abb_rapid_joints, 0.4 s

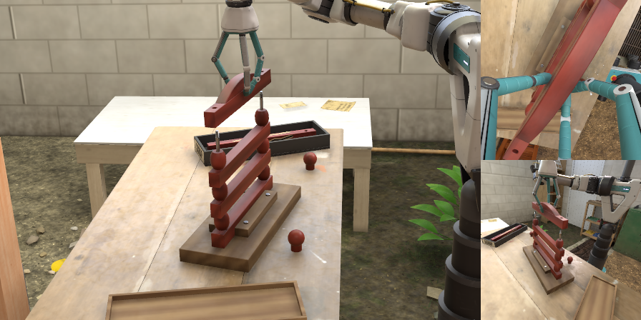R joints 97 53 -67 117 103 -112 -92, 514 -233 1075, 0 0 -100, -93 36 0, 17, tips 0 -21 198, 3 12 194, -5 11 195. Torso joints 318. Base. Camera 494 1457 1612, 2 -92 -39, -100 0 -4
MoveAbsJ [96.5,53.0,-67.3,117.4,103.3,-111.6,-91.9], vmax, fine, tool0;
g_MoveTo 17.3;
Set_thumb [0.0,-20.9,198.4];
Set_index [2.9,11.6,194.4];
Set_middle [-4.8,11.5,194.7];
Set_torso [317.6];
Set_base [0.0,0.0,0.0];

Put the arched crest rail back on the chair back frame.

MoveAbsJ [97.2,53.7,-69.7,117.9,102.9,-109.6,-93.3], vmax, fine, tool0;
g_MoveTo 36.7;
Set_thumb [0.0,16.3,183.2];
Set_index [-24.2,-17.3,174.4];
Set_middle [24.1,-14.8,175.3];
